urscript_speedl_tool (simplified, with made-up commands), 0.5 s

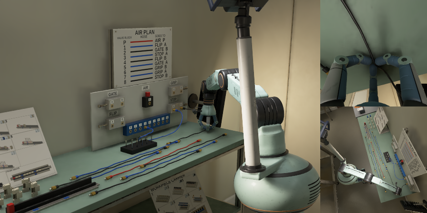R 276 653 2359, 0 100 -1, 10 1 100, 9, tips 0 -14 132, 11 6 132, -11 5 132. Base. Camera 659, 0 21 98, 100 -1 0

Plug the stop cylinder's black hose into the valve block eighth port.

speedl(in_tool([-0.001, 0.001, -0.010, 0.00, 0.00, 0.00]), a=5)
rq_move(165)
set_thumb([0.000, -0.011, -0.001])
set_index([0.014, 0.007, 0.002])
set_middle([-0.014, 0.009, 0.002])
set_base([0.000, 0.000, 0.000])
